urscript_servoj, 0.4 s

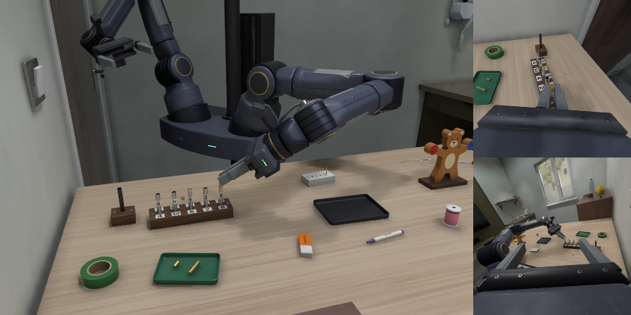R joints 7 3 -3 128 71 72 61, 353 -69 313, 18 98 -10, 95 -20 -22, 110. L joints 88 69 87 97 141 -60 -70, 465 334 92, 38 -73 -57, -88 -47 0, 8. Torso joints 516. Camera 1034 776 426, -75 -54 -37, -58 81 -2
servoj([0.1167, 0.0553, -0.0579, 2.2316, 1.2447, 1.2625, 1.0605]) # right
rq_move(0) # right
servoj([1.5425, 1.2027, 1.5204, 1.6860, 2.4642, -1.0385, -1.2132]) # left
rq_move(237) # left
set_torso([0.516])

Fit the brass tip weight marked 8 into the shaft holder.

servoj([1.5433, 1.2156, 1.5090, 1.6881, 2.4538, -1.0302, -1.2207]) # left
rq_move(243) # left
